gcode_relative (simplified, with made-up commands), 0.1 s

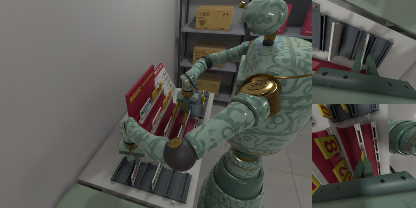R 355 -31 141, 0 0 -100, -100 -8 0, 5. L 480 364 96, 0 0 -100, 98 21 0, 16. Base. Camera 138 834 824, 35 -74 -58, -91 -40 -3

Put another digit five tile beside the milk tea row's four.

T1 G91 G1 X0.4 Y0.7 Z-5.1 A0.0 B0.0 C0.0 S0.1
